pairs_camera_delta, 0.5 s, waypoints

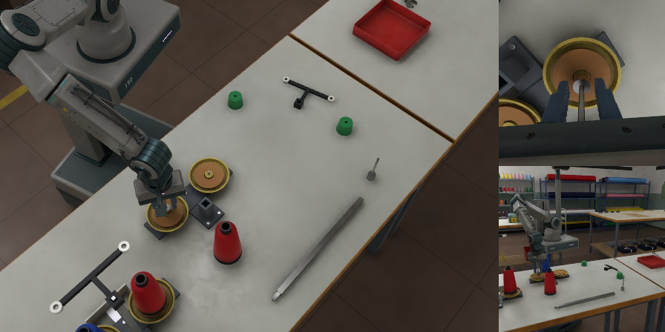R -208 99 1332, 0 51 86, -96 23 -14, 31. Base. Camera 1264, 0 -51 -86

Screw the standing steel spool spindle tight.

position x=+0 y=+0 z=+0 rotation rx=+0.4 ry=+30.5 rz=+50.9 grip=-31 | base forward=+0 left=+0 turn_left=+0.0
